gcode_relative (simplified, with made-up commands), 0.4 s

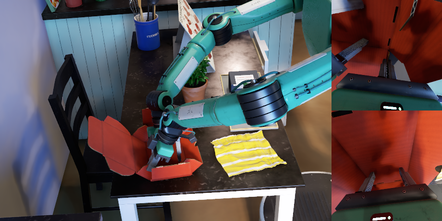R 657 187 18, -7 41 -91, -99 -15 0, 72. L 709 272 63, 49 7 -87, -15 99 0, 2. Base. Camera 559 1399 1043, 6 -83 -56, -100 -2 -8

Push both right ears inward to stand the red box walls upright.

T1 G91 G1 X5.6 Y-21.5 Z68.2 A-2.8 B-0.3 C-0.1 S72.8
T2 G91 G1 X-2.8 Y-0.4 Z0.1 A0.3 B-2.4 C-0.1 S0.0
M100 (base) 0.0 0.1 0.1
